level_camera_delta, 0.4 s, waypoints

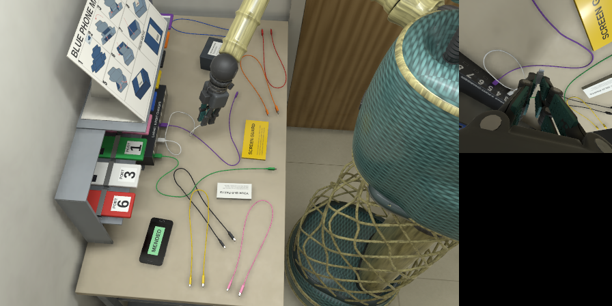R -80 1260 919, -27 95 -16, 49 0 -87, 11. Base. Camera 1396, 0 85 52, 100 0 0

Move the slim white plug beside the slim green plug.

R579500381500555499489 B500500500
